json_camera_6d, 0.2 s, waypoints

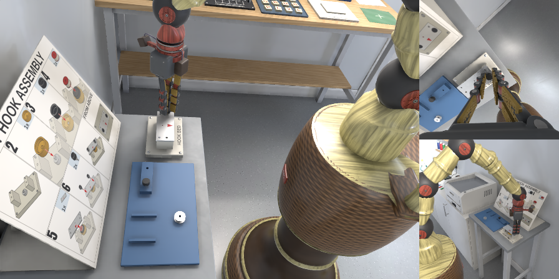R -118 -93 877, -13 69 71, 52 -56 64, 15. Camera 658, 13 -69 -71
{"arm": {"position": [-0.118, -0.093, 0.877], "rotation": [-0.846, -0.453, 0.280, 0.516, -0.565, 0.644], "gripper": 0.015}}

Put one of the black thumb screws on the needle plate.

{"arm": {"position": [-0.115, -0.092, 0.881], "rotation": [-0.846, -0.454, 0.280, 0.515, -0.563, 0.646], "gripper": 0.006}}
